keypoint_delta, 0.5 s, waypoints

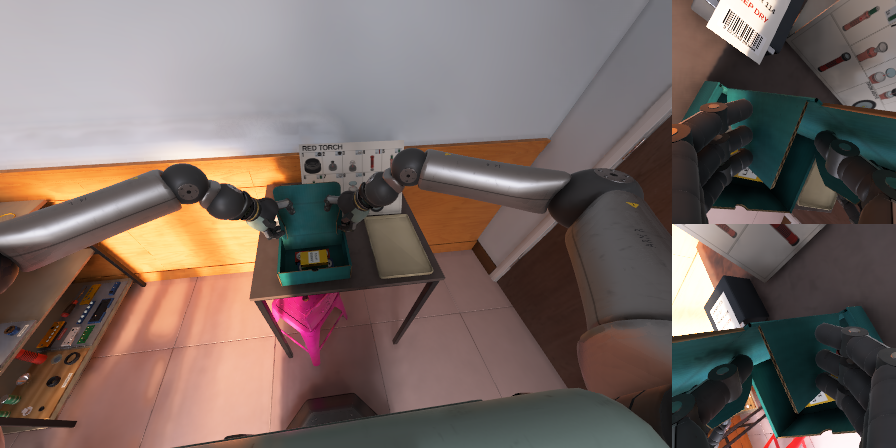R 2 496 506, -44 78 44, 76 58 -28, 50, tips 0 -35 145, 23 33 146, 0 33 147, -23 33 147. L -162 496 485, 32 78 54, 66 -59 46, 50, tips 0 34 145, 23 -33 147, 0 -33 147, -23 -33 147. Base. Camera 1488, 0 73 69, 100 0 0

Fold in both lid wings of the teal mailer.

R563430516509539453531519449t500500500i500500500m500500500r500499500 L434431501503540452483520442t500500500i500500500m500500500r500502500 B500500500
